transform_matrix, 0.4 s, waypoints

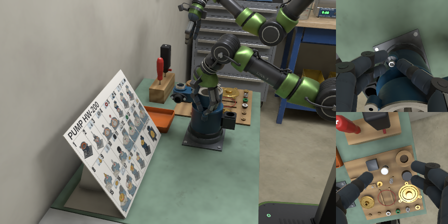R 590 -382 262, 17 -5 -98, -32 -95 -1, 54, tips 0 -37 146, 12 35 147, -12 35 147. L 528 50 156, -4 9 -99, 79 -61 -9, 13, tips 0 15 145, 12 -14 147, -12 -15 147. Base. Camera 590 1042 740, 5 -85 -52, -100 -7 2
right matrix: 0.931 -0.324 0.167 0.590 -0.320 -0.946 -0.047 -0.382 0.173 -0.010 -0.985 0.262; gripper: 0.054; thumb: 0.000 -0.037 0.146; index: 0.012 0.035 0.147; middle: -0.012 0.035 0.147
left matrix: 0.615 0.788 -0.035 0.528 0.787 -0.610 0.095 0.050 0.053 -0.086 -0.995 0.156; gripper: 0.013; thumb: 0.000 0.015 0.145; index: 0.012 -0.014 0.147; middle: -0.012 -0.015 0.147
base: 0.000 0.000 0.000

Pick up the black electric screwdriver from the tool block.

right matrix: 0.984 -0.080 0.157 0.708 -0.079 -0.997 -0.012 -0.409 0.158 -0.001 -0.987 0.239; gripper: 0.055
left matrix: 0.615 0.788 -0.036 0.528 0.787 -0.610 0.095 0.050 0.053 -0.086 -0.995 0.156; gripper: 0.012; thumb: 0.000 0.015 0.144; middle: -0.012 -0.016 0.147
